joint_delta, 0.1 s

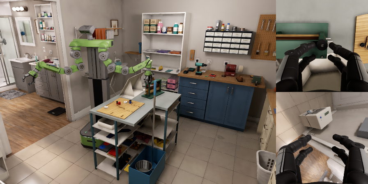R joints 38 -16 82 52 25 -87 25, 546 -553 265, 56 -43 -70, 56 -43 71, 53, tips 19 -34 146, 18 35 146, -18 35 146, -18 -34 146. L joints 101 31 35 52 105 165 156, -21 728 207, 0 0 -100, 88 -47 0, 33, tips 19 24 147, 18 -25 147, -18 -25 146, -18 24 147. Torso joints 762. Base. Camera 2126 1155 896, -91 -24 -35, -25 97 1

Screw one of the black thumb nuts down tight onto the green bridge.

R500500500500500500500501t500500500i500500500m500500500r500500500 L500500500500501500499489t500494500i500506500m500505500r500495500 B500500500
